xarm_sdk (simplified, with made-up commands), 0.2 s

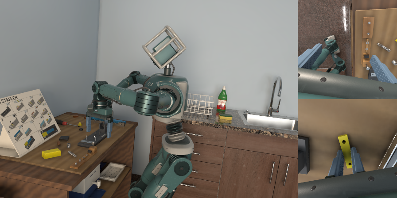R 389 -287 24, 0 0 -100, 19 -98 0, 17. L 353 297 179, 0 -1 -100, 86 -51 0, 110. Base. Camera 185 1453 577, -4 -98 -19, -100 3 9
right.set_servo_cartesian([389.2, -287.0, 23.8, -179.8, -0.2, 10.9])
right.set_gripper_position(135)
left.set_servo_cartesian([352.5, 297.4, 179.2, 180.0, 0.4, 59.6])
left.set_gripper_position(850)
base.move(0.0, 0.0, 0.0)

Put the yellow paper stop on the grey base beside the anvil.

right.set_gripper_position(2)
base.move(0.0, 0.2, 0.0)
